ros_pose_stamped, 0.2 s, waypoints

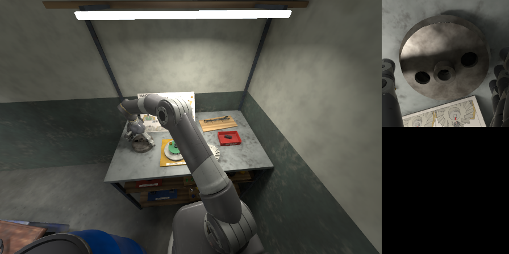R 662 329 50, 0 0 -100, 59 80 0, 152, tips 0 -93 176, 30 91 178, 0 91 178, -30 91 178. Camera 19 136 752, 69 -18 -70, -25 -97 0
pose: {position: {x: 0.6621, y: 0.3294, z: 0.0504}, orientation: {x: -0.313, y: -0.950, z: 0.001, w: 0.000}}
gripper: {position: 0.1523}
thumb: {thumb_x: 0.0000, thumb_y: -0.0930, thumb_z: 0.1760}
index: {index_x: 0.0303, index_y: 0.0906, index_z: 0.1777}
middle: {middle_x: 0.0000, middle_y: 0.0908, middle_z: 0.1781}
ring: {ring_x: -0.0303, ring_y: 0.0907, ring_z: 0.1776}

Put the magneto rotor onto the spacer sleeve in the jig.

pose: {position: {x: 0.6612, y: 0.3298, z: 0.0332}, orientation: {x: -0.312, y: -0.950, z: -0.001, w: -0.001}}
thumb: {thumb_x: 0.0000, thumb_y: -0.0928, thumb_z: 0.1761}
index: {index_x: 0.0303, index_y: 0.0910, index_z: 0.1778}
middle: {middle_x: 0.0000, middle_y: 0.0898, middle_z: 0.1787}
ring: {ring_x: -0.0303, ring_y: 0.0910, ring_z: 0.1779}
